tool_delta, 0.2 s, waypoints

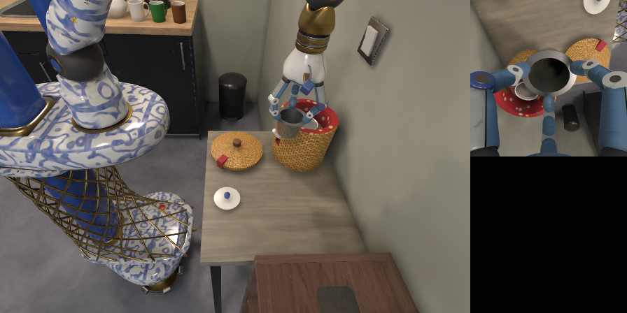R 152 336 467, 0 100 0, -77 0 64, 60, tips 0 -36 147, 34 20 147, -32 19 147. Base. Camera 591, 3 73 68, 100 -4 0

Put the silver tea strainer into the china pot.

R449501495500500500485t500511497i487492497m513492496 B500500500
